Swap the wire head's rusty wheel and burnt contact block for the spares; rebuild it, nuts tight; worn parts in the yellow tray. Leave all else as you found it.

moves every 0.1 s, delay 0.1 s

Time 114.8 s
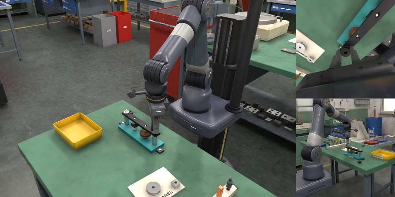C530 R508648437500600500474500597028e546550502

R500500501500451500510
R500500501500469500508
hold
hold
R500499501499504500500
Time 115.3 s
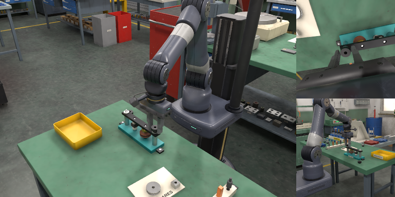C530 R508648437500600501426499567036e546550502

R500499501499523500500
R500499501500544500500
R500500501500554500500
R500500501500554500500
R500499501500555500500
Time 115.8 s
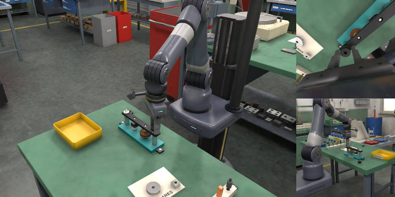C530 R508648437500600500492500600036e546550502

R500499500500556500500
R500499501500556500500
R500500501500554499500
R500500501500555499500
R500500501500555500500
